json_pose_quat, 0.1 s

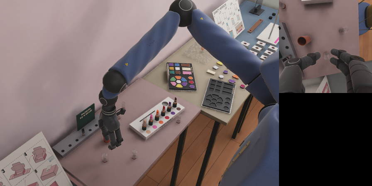R 682 115 112, -3 2 -100, -94 33 3, 29, tips 0 -27 176, 15 25 178, -15 25 178. Camera 105 819 1211, 39 -64 -66, -83 -56 4
{"arm": {"position": [0.682, 0.115, 0.112], "rotation": [0.003, 0.577, -0.816, -0.017], "gripper": 0.029, "thumb": [0.000, -0.027, 0.176], "index": [0.015, 0.025, 0.178], "middle": [-0.015, 0.025, 0.178]}}

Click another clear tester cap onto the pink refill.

{"arm": {"position": [0.688, 0.146, 0.098], "rotation": [0.000, 0.582, -0.813, -0.016], "gripper": 0.030, "middle": [-0.015, 0.026, 0.178]}}
